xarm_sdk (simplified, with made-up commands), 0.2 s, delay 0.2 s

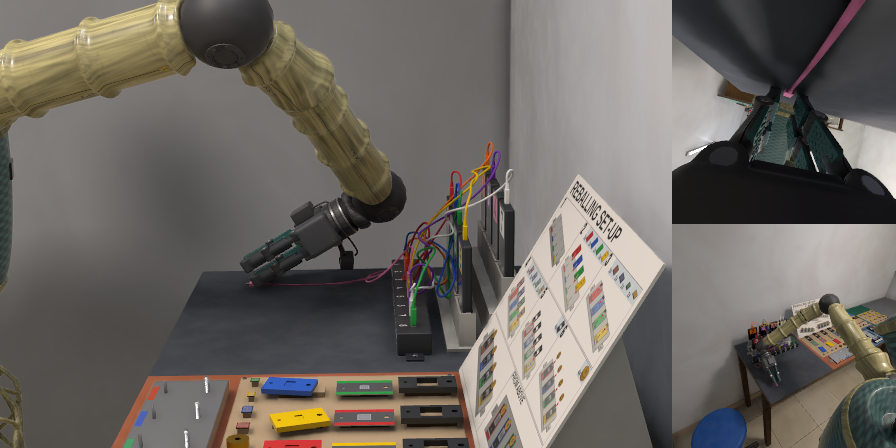R 578 -156 31, -81 29 -51, -34 -94 0, 20. Base. Camera 284 -1889 521, 23 94 -23, 97 -24 -3
arm.set_servo_cartesian([578.1, -156.2, 31.2, -179.6, 59.0, -19.6])
arm.set_gripper_position(150)
base.move(0.0, 0.0, 0.0)

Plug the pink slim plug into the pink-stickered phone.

arm.set_servo_cartesian([578.5, -156.5, 30.5, -179.7, 58.9, -19.7])
arm.set_gripper_position(0)
base.move(0.1, 0.0, 0.0)
